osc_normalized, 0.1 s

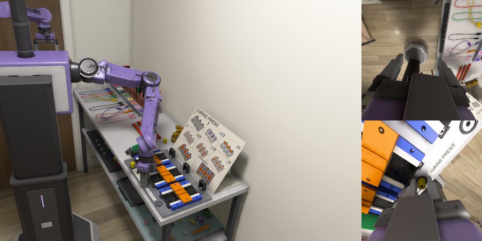R -273 -450 20, 1 0 -100, -85 53 -1, 29. L 515 -46 374, 0 0 -100, 0 -100 0, 94. Base. Camera -1299 -196 923, 82 -32 -48, -32 -94 9

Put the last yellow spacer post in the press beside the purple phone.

[0.002, -0.003, 0.081, 0.000, 0.000, 0.000, 0.39, 0.000, 0.000, 0.000, 0.000, 0.000, 0.000, -1.00, 0.000, 0.000, 0.000]
